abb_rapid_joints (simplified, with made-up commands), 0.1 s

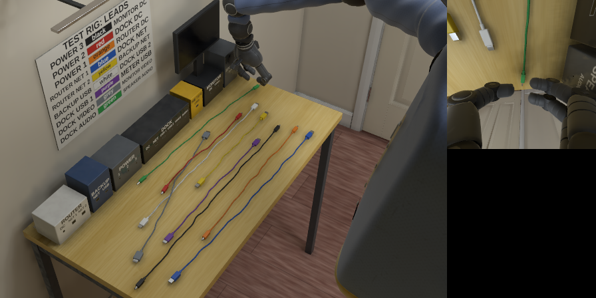R joints 72 44 -102 47 -69 -11 108, 836 -712 51, -7 -30 -95, 98 -21 -1, 25, tips 0 -24 159, 15 24 161, -15 23 160. Torso joints 922. Base. Camera -13 810 1370, 39 -61 -69, -84 -55 0
MoveAbsJ [72.0,44.1,-101.5,47.5,-69.4,-11.4,108.5], v10, fine, tool0;
g_MoveTo 25.0;
Set_thumb [0.0,-24.2,158.6];
Set_index [15.2,23.5,160.6];
Set_middle [-15.2,23.2,159.9];
Set_torso [922.2];
Set_base [0.0,0.0,0.0];

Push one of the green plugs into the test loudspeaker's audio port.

MoveAbsJ [71.4,44.9,-99.1,45.1,-68.6,-6.5,106.3], v100, fine, tool0;
g_MoveTo 25.4;
Set_thumb [0.0,-25.1,158.6];
Set_index [15.2,23.7,161.0];
Set_middle [-15.2,23.8,160.2];
Set_base [0.0,-0.1,0.0];
